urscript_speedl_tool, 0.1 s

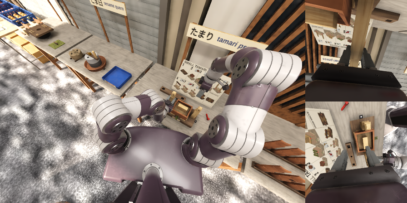R 319 562 380, 0 100 0, -54 0 -84, 56. L 154 695 411, 53 26 81, -84 0 55, 33. Base. Camera 870, 0 88 48, 100 0 0

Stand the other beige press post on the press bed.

speedl(in_tool([0.000, 0.005, -0.002, 0.00, 0.00, 0.00]), a=5) # right
rq_move(102) # right
speedl(in_tool([0.036, 0.002, 0.000, -0.02, 0.02, 0.00]), a=5) # left
rq_move(192) # left
set_base([0.000, 0.000, 0.00])
